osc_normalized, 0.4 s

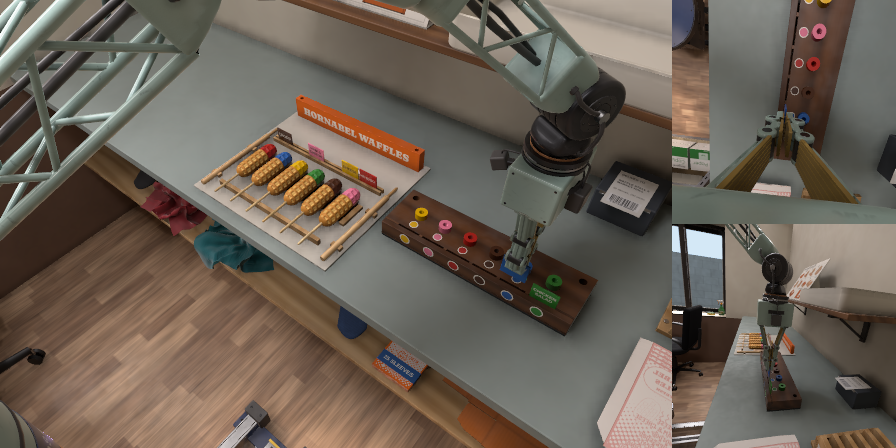R 857 -421 895, 0 1 -100, 100 0 0, 1. Camera 252 -576 1622, 48 47 -74, 65 -76 -7

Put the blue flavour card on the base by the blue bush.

[-0.002, -0.014, -0.085, 0.000, 0.000, 0.000, 1.00]
